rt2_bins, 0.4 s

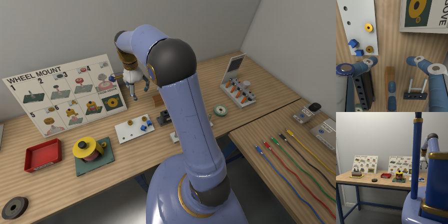R 539 158 138, -1 0 -100, 95 -32 -1, 68, tips 0 -42 147, 36 21 147, -36 21 147. Base. Head -14 54. Camera 10 133 666, 57 -14 -81, -24 -97 0

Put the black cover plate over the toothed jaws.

0 168 62 112 129 128 164 133 128 128 128 128 128 128 128 128 128 128 128 128 128 128
